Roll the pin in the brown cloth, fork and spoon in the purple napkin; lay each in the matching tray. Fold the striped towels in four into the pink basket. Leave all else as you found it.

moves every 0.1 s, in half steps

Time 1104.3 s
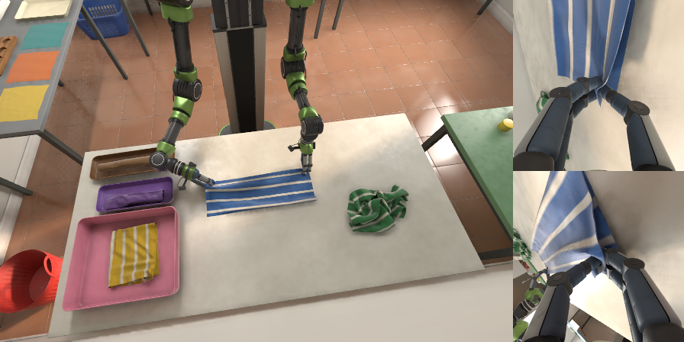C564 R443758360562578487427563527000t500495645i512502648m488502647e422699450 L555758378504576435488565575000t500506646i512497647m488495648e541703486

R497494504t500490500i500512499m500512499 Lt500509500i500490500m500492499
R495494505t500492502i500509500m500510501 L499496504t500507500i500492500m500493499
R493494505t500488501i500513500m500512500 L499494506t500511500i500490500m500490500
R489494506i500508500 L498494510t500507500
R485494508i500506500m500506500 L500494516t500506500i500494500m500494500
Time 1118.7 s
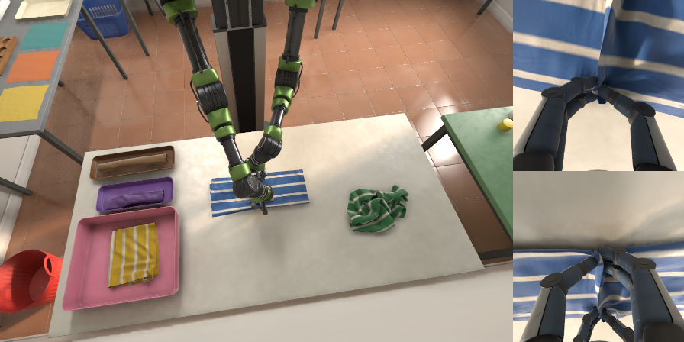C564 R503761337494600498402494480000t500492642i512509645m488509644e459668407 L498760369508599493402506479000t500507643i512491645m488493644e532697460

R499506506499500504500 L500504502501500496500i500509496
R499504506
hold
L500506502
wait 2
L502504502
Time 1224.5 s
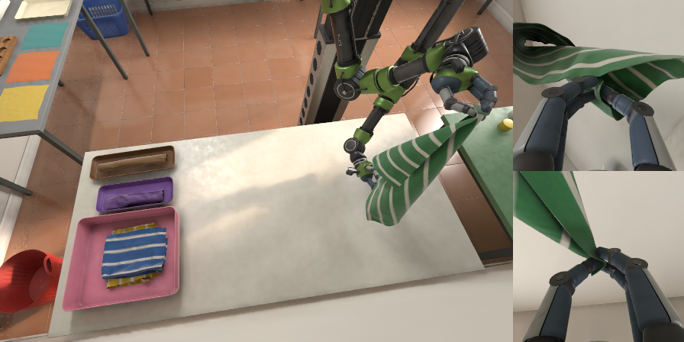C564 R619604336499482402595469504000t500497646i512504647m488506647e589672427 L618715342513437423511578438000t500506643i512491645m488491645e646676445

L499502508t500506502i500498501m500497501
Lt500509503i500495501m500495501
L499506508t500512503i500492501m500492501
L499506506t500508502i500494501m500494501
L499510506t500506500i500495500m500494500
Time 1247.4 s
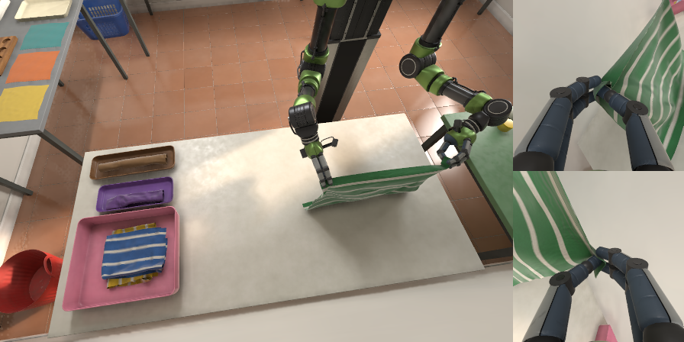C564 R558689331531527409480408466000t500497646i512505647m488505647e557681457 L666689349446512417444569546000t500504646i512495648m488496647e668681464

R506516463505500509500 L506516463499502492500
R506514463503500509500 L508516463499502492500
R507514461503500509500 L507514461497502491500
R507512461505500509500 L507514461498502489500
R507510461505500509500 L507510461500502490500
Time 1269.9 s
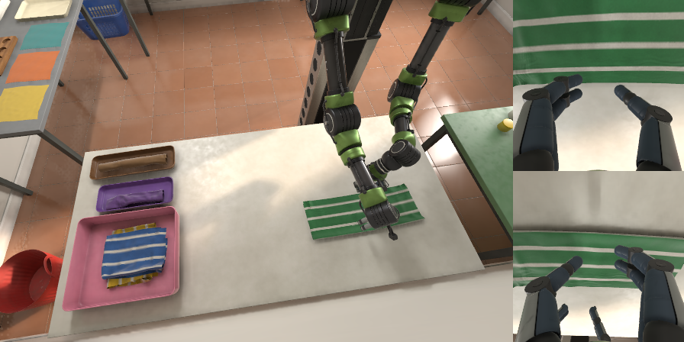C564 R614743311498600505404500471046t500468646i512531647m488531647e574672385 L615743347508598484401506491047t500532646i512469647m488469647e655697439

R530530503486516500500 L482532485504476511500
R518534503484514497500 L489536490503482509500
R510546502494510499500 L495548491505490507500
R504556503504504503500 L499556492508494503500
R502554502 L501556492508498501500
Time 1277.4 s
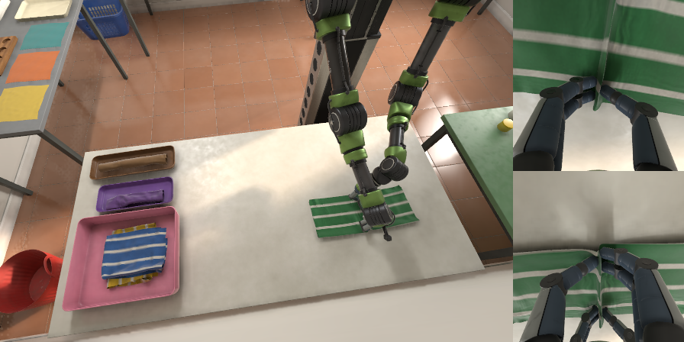C564 R617761312496600499402496479001t500492642i512510644m488510644e578670384 L612760343506599491402504479004t500510643i512490645m488489644e653695433

Lm500501501
Rt500506498i500494499m500495499 Lt500495498i500505498m500504499
Rt500505498 L502506502502500498500t500494498i500505498m500505499
Rt500507497i500493498m500494498 Lt500493498i500506498
R499504504500500502500 Lt500493497m500506499
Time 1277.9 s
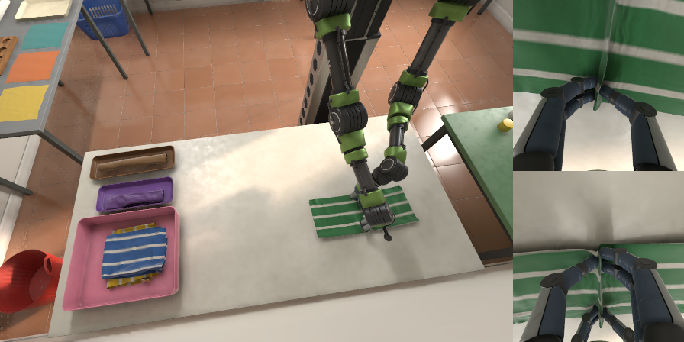C564 R617761312496600499402495479000t500492642i512510644m488509644e578670384 L612760343506599492402505479001t500509643i512491645m488490644e653694433

Rt500509496i500492497m500493498 L502506502500498498500t500490496i500508497m500508498
Ri500491497 Lt500490495i500509496m500509497
R499504506500500502500t500510496 L502504502500500498500t500489495i500510496
Rm500493497 L501506504500500498500
R499506506500500502500
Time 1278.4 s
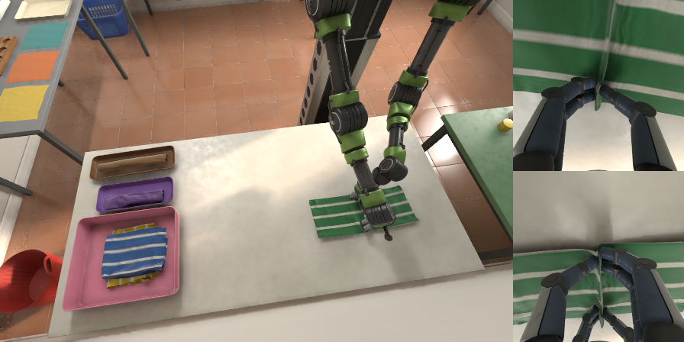C564 R618761312494600498402494479000t500492642i512510645m488509644e578670385 L612760343508599492403506479001t500509643i512491645m488491644e652694433

R499506504500500502500m500492497 L501506504500500498500
R499504504499500504500 L502506502501500496500
hold
hold
hold
hold
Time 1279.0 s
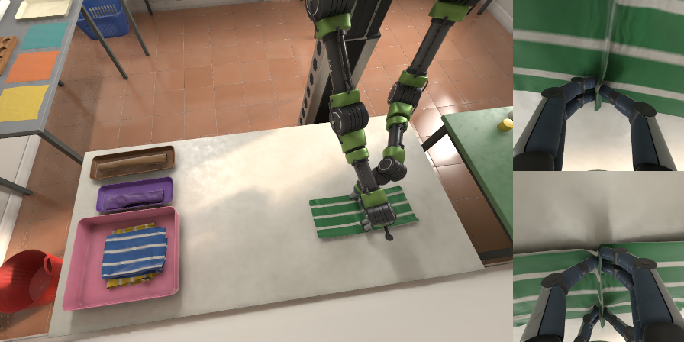C564 R618761312493600498403492479000t500492642i512510645m488509644e579670384 L612760343509599492403507478001t500509643i512491645m488491644e652694432

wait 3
R499498504498500500500 L501500504
R497492506496500497500 L501494504
R497482506498500498500 L501482504
R497470504502502498500i500490497 L501472504498502502500m500509497
R500460502502502498500t500510495 L501462504495502503500
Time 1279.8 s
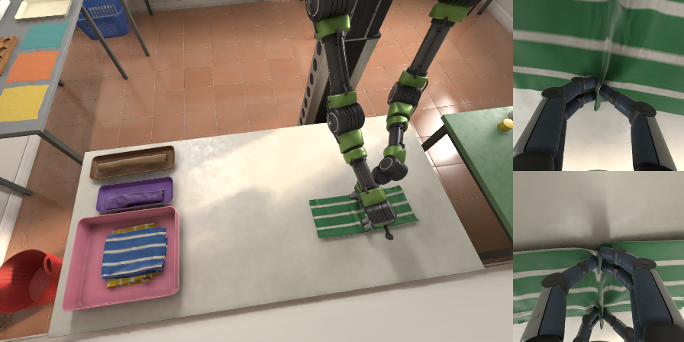C564 R618759312494600497402493479000t500493643i512509645m488509645e577674388 L612758343509599492403507479000t500509643i512491645m488491645e652695433

R500458502i500490496 L501462504493502505500
R499458504497500495500t500511495m500491497 L501460504493502503500
R499458504493500495500 L502460502493502503500
R499458504493502495500 L500458502494502501500
R499458504495502495500 L500460502496502501500
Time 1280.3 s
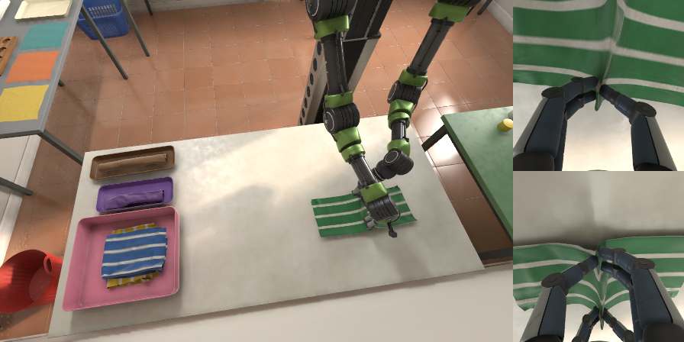C564 R618751312496600496402495480000t500492643i512509645m488508645e575679392 L613751343507599488402504480000t500509643i512491645m488491645e654696436

R500458502i500490496 L499458504496502501500
R500458502 L500460502496500501500
R502458502500500498500 L502460502496500501500
R502458502500500498500 L500460502496500501500
R502458502498502498500 L500458502496500501500
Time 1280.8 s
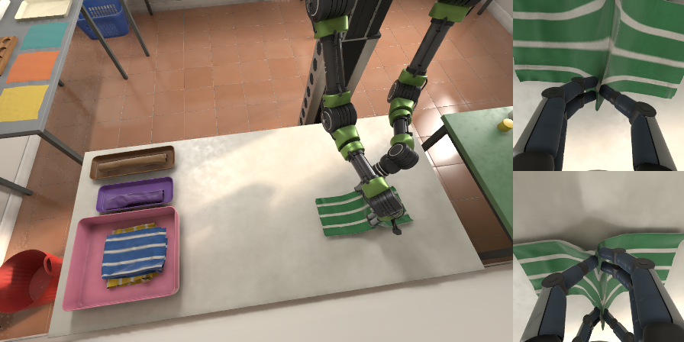C564 R618741312498600494402497481000t500492643i512509645m488508645e574681394 L613742343505599484402502480000t500509643i512491645m488491645e654696437

R500458502498502498500 L499458504496500501500
R500458502 L499458504496500501500
R500458502498500498500 L499458504496500501500
R500458502 L502460502496500501500
R500458502498500498500 L502460502496500501500
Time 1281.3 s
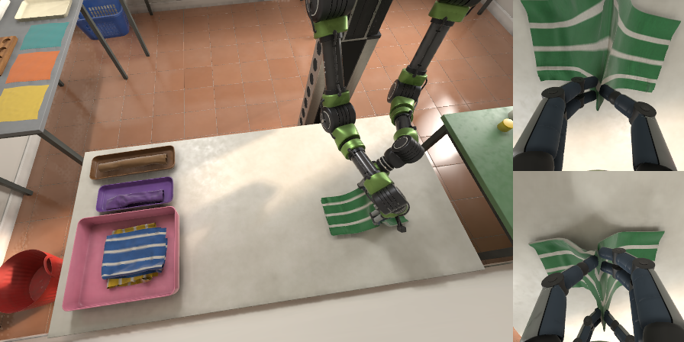C564 R618734312500600493402499482000t500492643i512509645m488508645e574681395 L612734344505598482402501480000t500509643i512491645m488491645e654696438

R500458502496500497500 L502460502496500501500
R500458502 L500458502496500499500
R499458504496500499500 L500458502494500499500
R502458502496500499500 L499458504494502499500
R502460502494500499500 L499458504494502501500
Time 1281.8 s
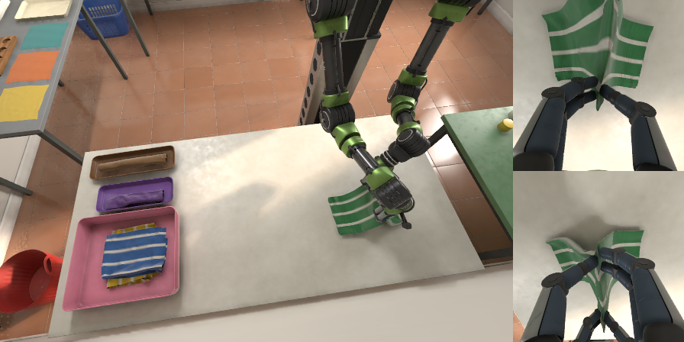C564 R618725312501600491402500482000t500492643i512509645m488508645e574682396 L612725344504597478402500480000t500509643i512491645m488491645e654696438

R502460502494500499500 L500458502494500501500
R500458502494500499500 L500458502494500499500
R500458502 L500460502494500499500
R499458504496500499500 L499460504494502499500
R500458502494500499500 L499458504494502499500
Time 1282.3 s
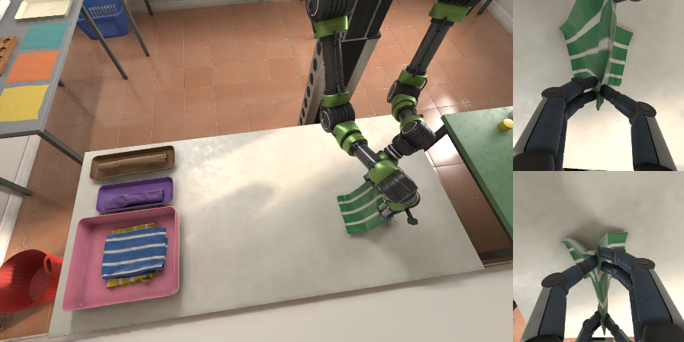C564 R618716312502599487402500482000t500492643i512509645m488508645e574682396 L612716344504596473402499481000t500509643i512491645m488491645e653696437

R502458502494500499500 L499458504494500499500
R502458502494500499500 L500458502494500499500
R502458502 L500458502494500499500
R500458502494500499500 L499458504494500499500
R499458504494500499500 L499458504494500499500
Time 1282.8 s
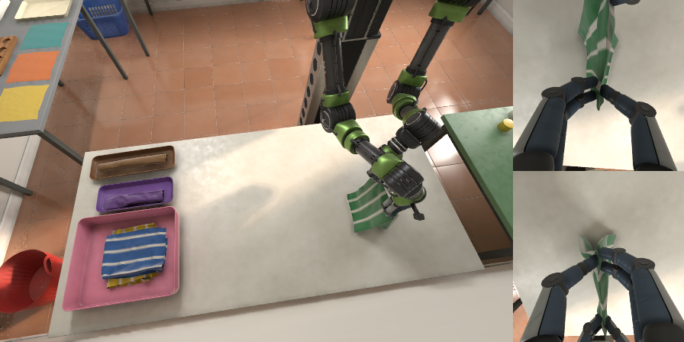C564 R618707312503599483402500482000t500492643i512509645m488508645e574682395 L612707344505595469402499482000t500509643i512491645m488491645e653695436

R499458504494500499500 L501460504494500499500
R502458502494500499500 L501458504492500499500
R502458502494500499500 L500458502492500499500
R502458502494500499500 L500458502492500499500
R500460502494500499500 L500458502494500499500
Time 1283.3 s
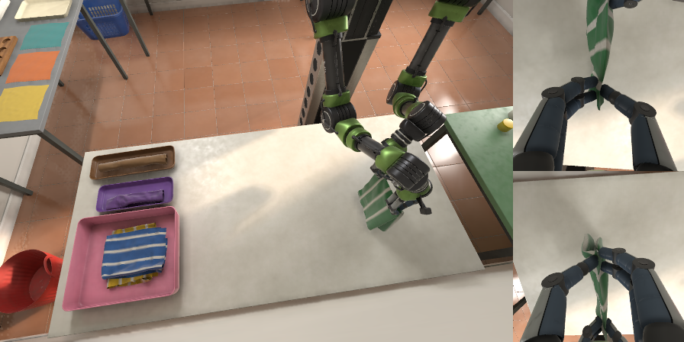C564 R618698312503598479402499482000t500492643i512509645m488508645e574681395 L612699344506593465402499482000t500509643i512491645m488491645e652695434

R500460502492500499500 L499458504494500499500
R499460504492500499500 L499458504492500499500
R499458504492500499500 L499458504492500499500
R501458504492500499500 L499460504492500497500
R502460502492500499500 L499462504494498499500
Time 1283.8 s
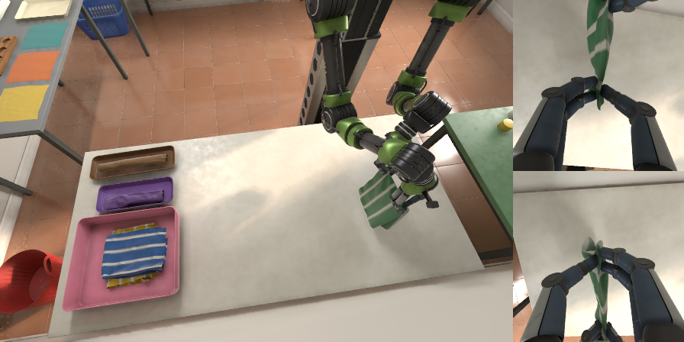C564 R618690312504596474402499482000t500492643i512509645m488508645e575680394 L612690344507591460402499482000t500509643i512491645m488491645e650694432

R502464502492500499500 L499468504494498499500
R500474502 L501480504t500488495
hold
Li500510496
hold
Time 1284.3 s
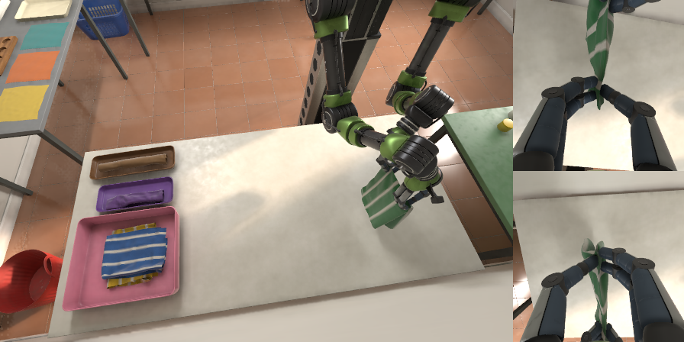C564 R618685312505595470402499482000t500492643i512509645m488508645e575680394 L612686344507590458402499481000t500509643i512491645m488491645e649693431

L500498502t500488494m500509496
hold
hold
hold
hold
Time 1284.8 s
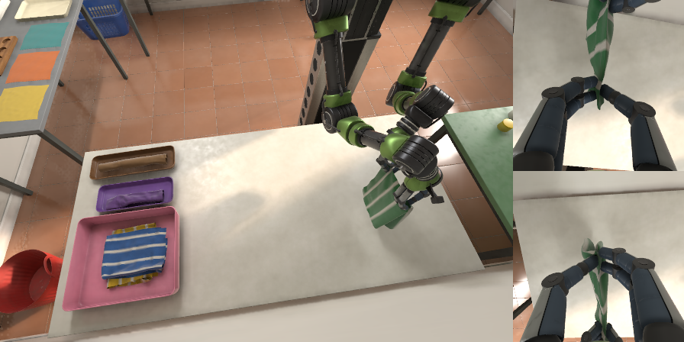C564 R618685312505595470402499482000t500492643i512509645m488508645e575680394 L612686344507590458402499481000t500508643i512491645m488491645e649693431

hold
hold
hold
hold
hold
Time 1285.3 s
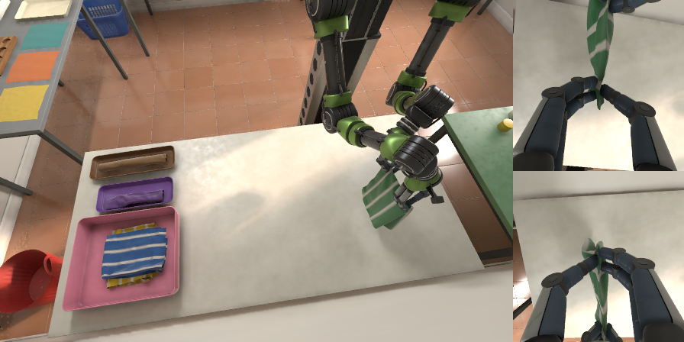C564 R618685312505595470402499482000t500492643i512509645m488508645e575680394 L612686344507590458402499481000t500508643i512491645m488491645e649693431

hold
hold
hold
hold
hold
hold
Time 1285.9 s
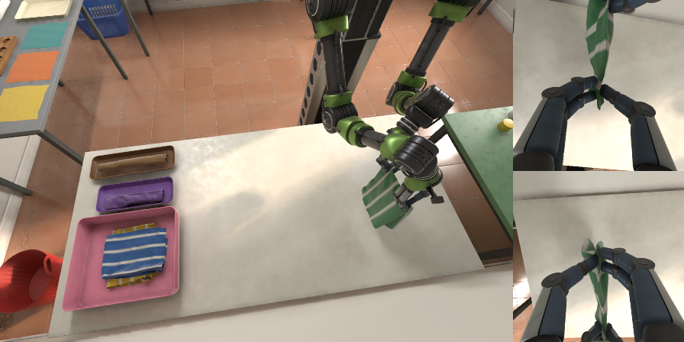C564 R618685312505595470402499482000t500492643i512509645m488508645e575680394 L612686344507590458402499481000t500508643i512491645m488491645e649693431

B500499500
B500496500
B501491500
B501485500
B501480500
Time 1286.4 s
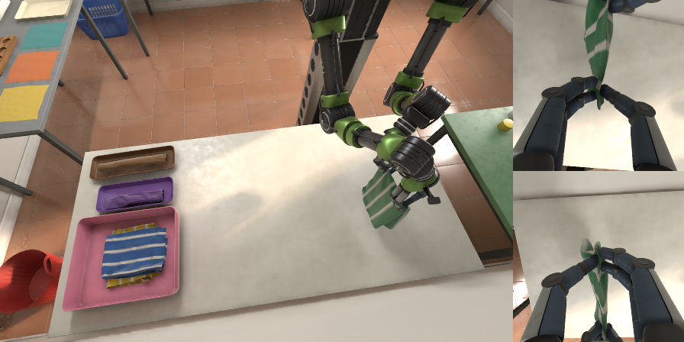C564 R614685311505595470402499482000t500492643i512509645m488508645e572680393 L608686343507590458402499481000t500508643i512491645m488491645e646693430

B501475501
B502471501
B502466500
B502461500
B503457501
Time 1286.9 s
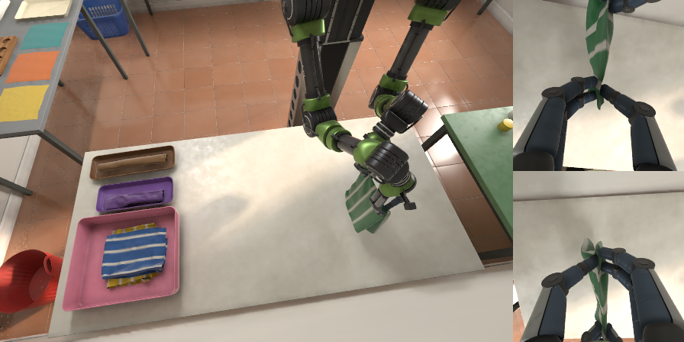C564 R597685307505595470402499481000t500492643i512509645m488508645e555680389 L591686339507590458402499481000t500508643i512491645m488491645e630693427

B503453501
B503450500
B503446500
B504443501
B504439501
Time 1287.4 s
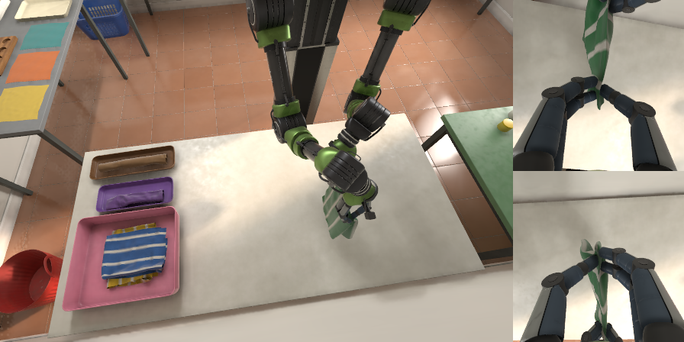C564 R569685301505595470402499481000t500492643i512509645m488508645e528680383 L563686332507590458402499480000t500508643i512491645m488491645e603693421

B504437501
B503435501
B504433501
B504431501
B504430501
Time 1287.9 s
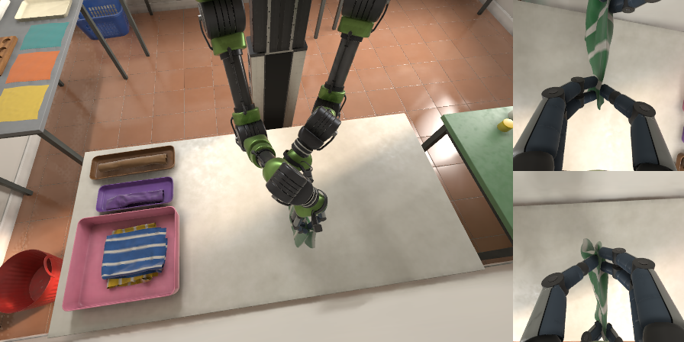C564 R534685293505595470402499481000t500492643i512509645m488508645e494680375 L528686324508590458402499480000t500508643i512491645m488491645e568693413

B504429501
B505429501
B505429501
B504429501
B504429501
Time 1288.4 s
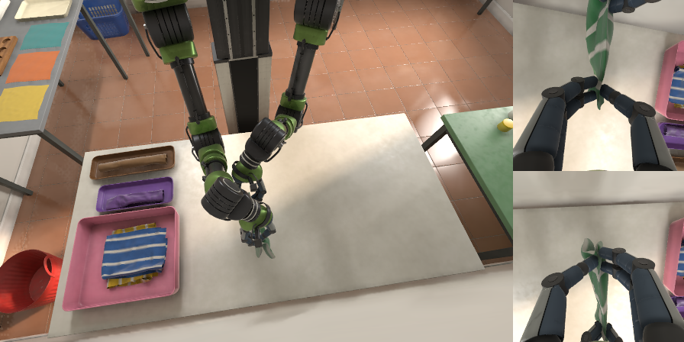C564 R497685284505595471402499480000t500492643i512509645m488508645e457680366 L491686315508590458402499480000t500508643i512491645m488491645e531693404

B504431501
B504433501
B504434501
B504436501
B503439501
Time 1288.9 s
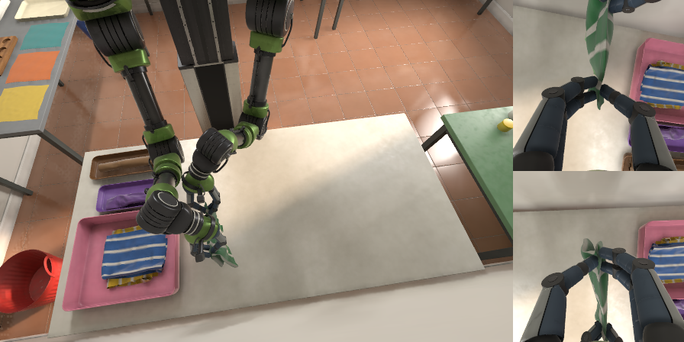C564 R462685275506595471402500480000t500492643i512509645m488508645e422680357 L456686307508590458402499479000t500508643i512491645m488491645e495693396

B503442500
B503445500
B503448501
B503452501
B503456501
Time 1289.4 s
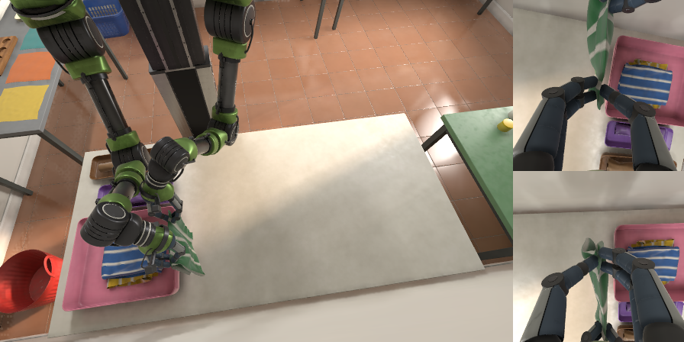C564 R435685269506595471402500480000t500492643i512509645m488508645e393680350 L429686300508590458402499479000t500508643i512491645m488491645e467693389

B503460500
B502464500
B502469500
B501474501
B501479501
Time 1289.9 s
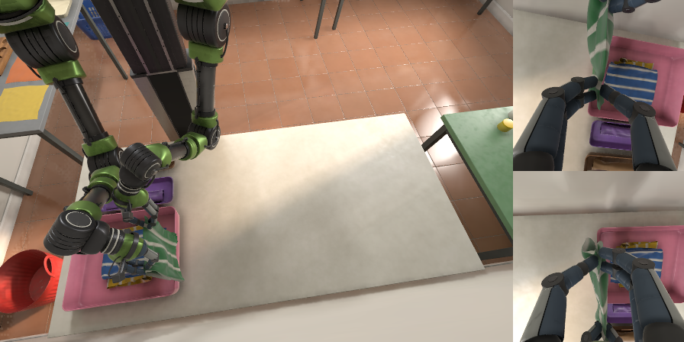C564 R418685265506595471402500480000t500492643i512509645m488508645e376680346 L412686296508590458402499479000t500508643i512491645m488491645e449693385

B501484500
B501489500
B500494500
hold
hold
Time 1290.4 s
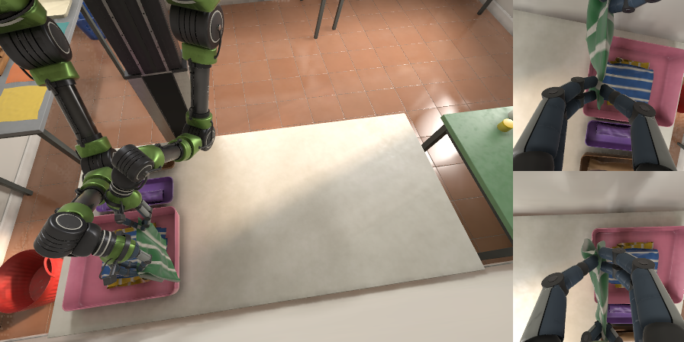C564 R415685264506595471402500480000t500492643i512509645m488508645e370680345 L408686295508590458402499479000t500508643i512491645m488491645e444693384

hold
hold
hold
hold
hold
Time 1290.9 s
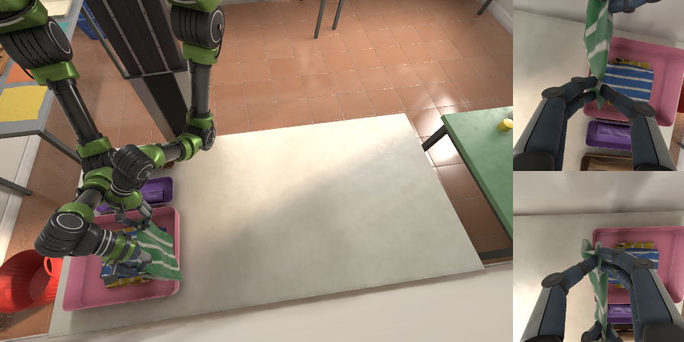C564 R415685264506595471402499480000t500492643i512509645m488508645e370680345 L408686295508590458402499479000t500508643i512491645m488491645e444693384

hold
hold
hold
hold
hold
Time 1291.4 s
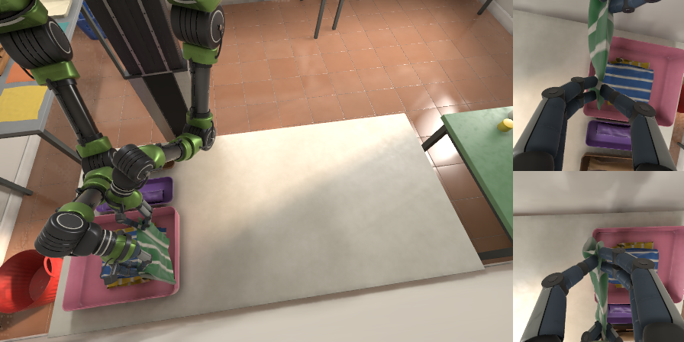C564 R415685264506595471402499480000t500492643i512509645m488508645e370680345 L409686295508590458402499479000t500508643i512491645m488491645e444693384

hold
hold
hold
hold
hold
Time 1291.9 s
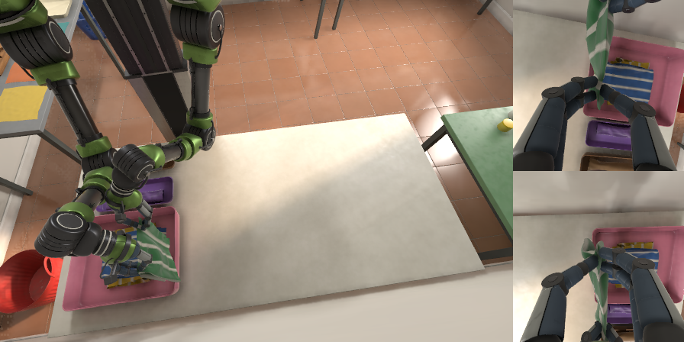C564 R415685264506595471402499480000t500492643i512509645m488508645e370680345 L409686295508590458402499479000t500508643i512491645m488491645e444693384

hold
hold
hold
hold
hold
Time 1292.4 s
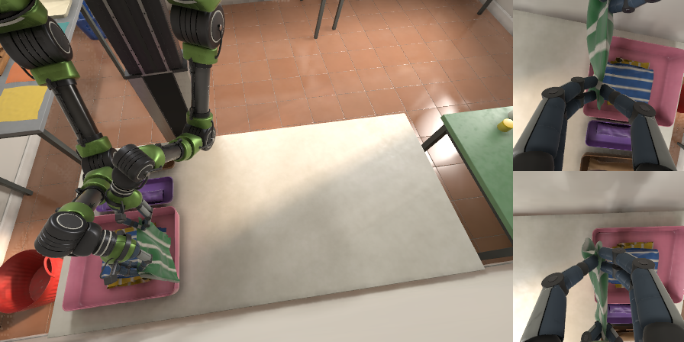C564 R415685264506595471402499480000t500492643i512509645m488508645e370680345 L409686295508590458402499479000t500508643i512491645m488491645e444693384

hold
hold
hold
hold
hold
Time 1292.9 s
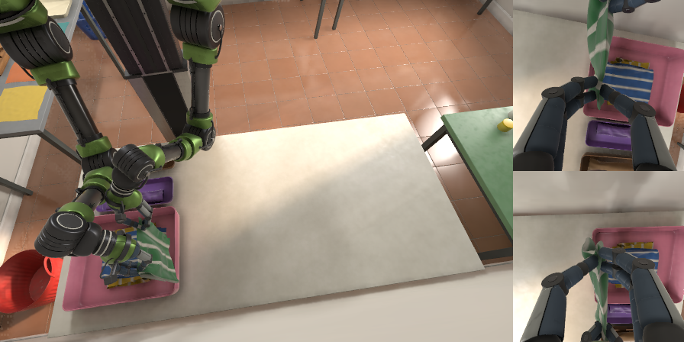C564 R415685264506595471402499480000t500492643i512509645m488508645e370680345 L409686295508590458402499479000t500508643i512491645m488491645e444693384

hold
hold
hold
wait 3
R499502508502500500500 L499502508502500502500
R495508515 L497506516501502504500
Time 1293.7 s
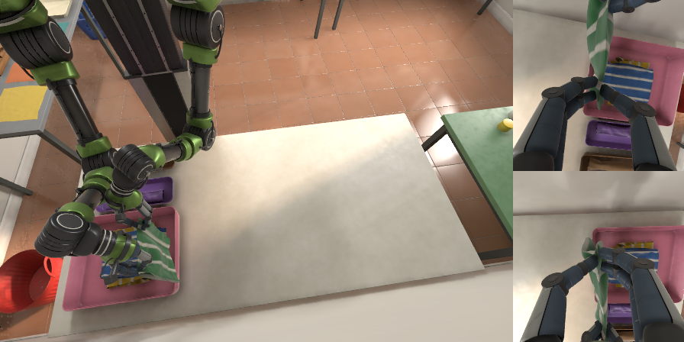C564 R415686264505596471402499480000t500492643i512509645m488508645e370680345 L408687296508591458402499479000t500508643i512491645m488491645e444693384

R492518523 L493514525502504509500
R486526530502502500500 L490522533502504513500
R484532532504502501500 L486528534501506514500
R480534531504502501500 L484530534501506514500
R481538527506502501500 L482534529502504511500
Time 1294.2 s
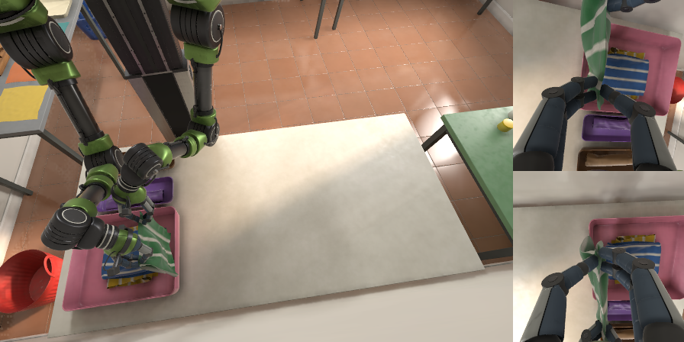C564 R412691270505596473402500480000t500492643i512509645m488508645e368684350 L406691301499591459402491482000t500509643i512491645m488491645e447696390

R479540523506502501500 L481536525503502507500
R479542516506502501500 L478540520505502505500
R475542514506500501500 L475542516506500503500
R472542509506500501500 L473544511506500501500
R470542507506500501500 L472542507506500501500
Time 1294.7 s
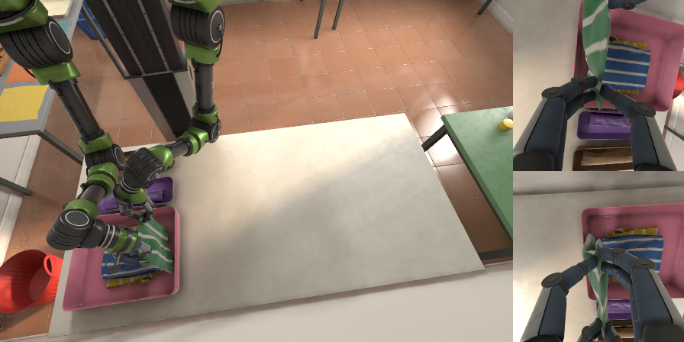C564 R406701273504597478402500481000t500492643i512509645m488508645e365688354 L401701305496593463402488482000t500509643i512491645m488491645e448698396

R469538504506500501500 L469538504506500501500
R467534500 L465534502506500501500
R462532497506500501500 L462530499
R460530497506500501500 L458528496506502501500
R456528496506500503500 L456526496
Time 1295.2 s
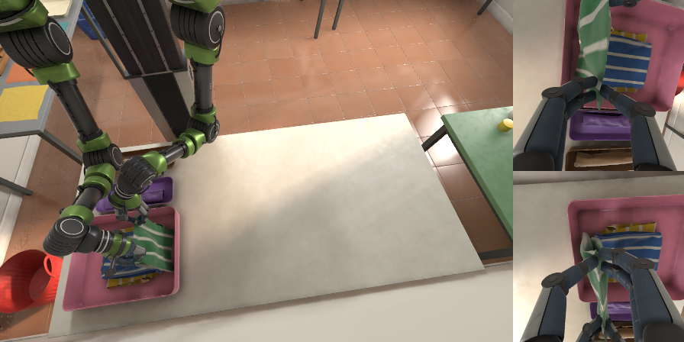C564 R399708273503598482402500481000t500492643i512509645m488508645e361689356 L393708304495594467402489482000t500509643i512491645m488491645e446698396

R456526494506500503500 L454526495506502501500
R456528494506500501500 L456528496506500501500
R456528494 L456528494
R458530494504500499500 L458528496504500501500
R458530494504500499500 L460530497504500501500
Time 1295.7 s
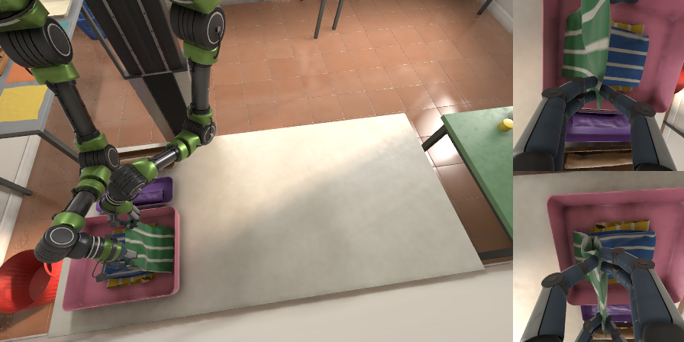C564 R390714271503599485402500481000t500492643i512509645m488508645e358690356 L384714303495595471402489482000t500509643i512491645m488491645e442696393

R460530495504500499500 L460530497506500501500
R460530495504500499500 L460532495506500499500
R460532495504500499500 L460532495
R460532495504500499500 L462532497505500497500
R462532495504500499500 L462532497
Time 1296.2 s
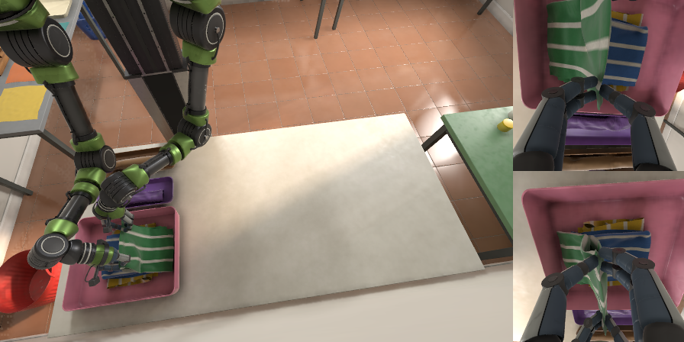C564 R381722270504599489402502481000t500492643i512509645m488508645e354690356 L375722302496597475402491482000t500509643i512491645m488491645e438694390

R462532495505500497500 L462532495505500497500
R462532495505500497500 L462532495504500499500
R462532495505500497500 L462532495504500499500
R464534495505500497500 L464534497505500497500
R464534495505500497500 L464532497505500497500
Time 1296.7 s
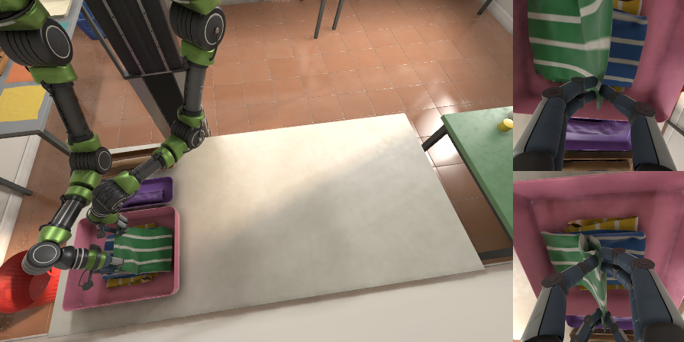C564 R372729268507600493402505481000t500492643i512509645m488508645e351689354 L367729300498598478402494481000t500509643i512491645m488491645e434692386

R464534495505500497500 L464534497505500497500
R464534495505500497500 L464534495503500496500
R464534495505500497500 L464534495503500496500
R464534495505498497500 L464534495503500494500
R464534495505500495500 L464534495505500495500
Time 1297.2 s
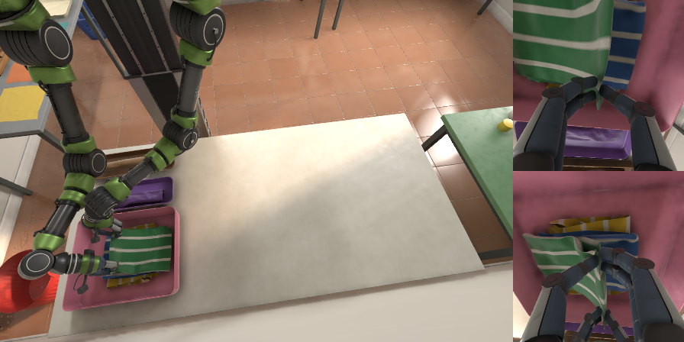C564 R365737267510599497402509481000t500492643i512509645m488508645e347688352 L359737299502598481402498481000t500508643i512491645m488491645e428688382

R464536495 L464534495505498495500
R464536495503500494500 L464534497505498497500
R464536495505500495500 L464536497505500497500
R464534495505500495500 L466536496505500495500
R464534495505500493500 L466536496505500495500
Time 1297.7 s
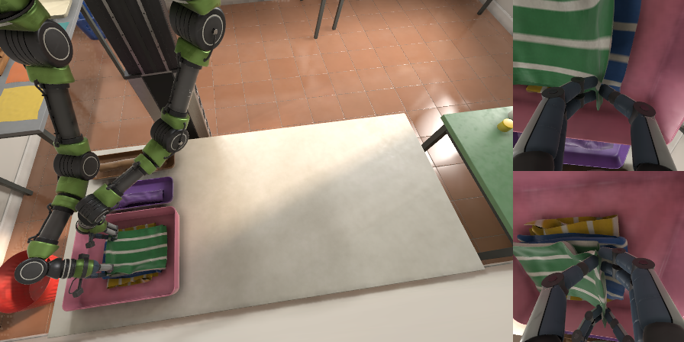C564 R357745266514599501403514481000t500492643i512509645m488508645e343685348 L351745297506599486402503480000t500508643i512491645m488491645e421681376

R466532496505498493500 L466534496505500493500
R468530496503498493500 L468530498503500493500
R474522497503500494500 L474522499503500493500
R482516499501500494500 L482514501501498494500
R490506500
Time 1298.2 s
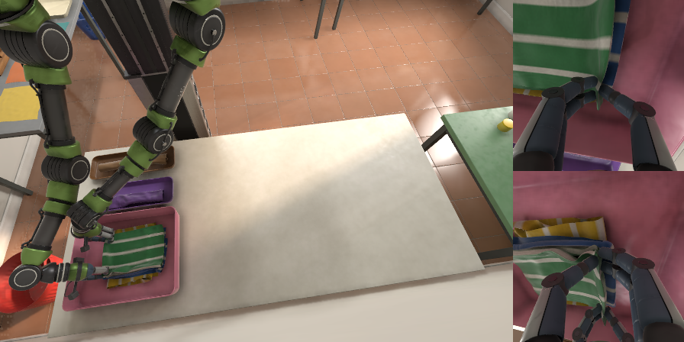C564 R351751264519598503404519481000t500492643i512509645m488508645e339681343 L345751296511599488402509480000t500508643i512491645m488491645e412671369

L497502504
L501500504500500500500
hold
hold
hold
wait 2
